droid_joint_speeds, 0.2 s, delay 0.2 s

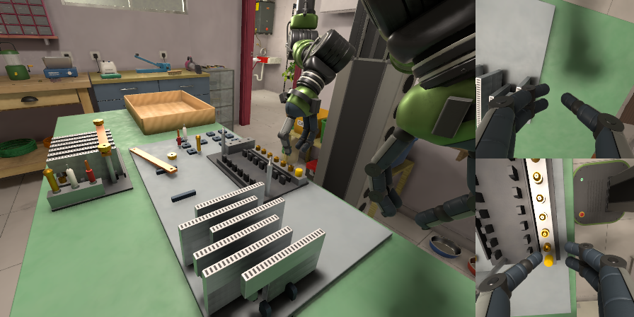R joints -55 4 91 -34 -72 -121, 389 118 102, 0 1 -100, -100 0 0, 30, tips 0 -26 146, 12 22 147, -12 22 147. L joints 16 14 91 -40 -97 -104, 524 419 178, 0 0 -100, -16 99 0, 16, tips 0 17 145, 12 -16 146, -12 -16 146. Torso joints 823. Base. Camera 804 479 348, -48 -74 -47, -85 53 2

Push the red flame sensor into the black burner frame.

[0.54, -0.07, 0.18, 0.17, 0.07, -0.35, 0.78, 0.000, 0.000, 0.000, 0.000, 0.000, 0.000, 0.000, 0.000, 0.000, 0.00, 0.00, 0.00, 0.00, 0.00, 0.00, 0.87, 0.000, 0.000, 0.000, 0.000, 0.000, 0.000, 0.000, 0.000, 0.000, 0.000, 0.000, 0.000, 0.00]
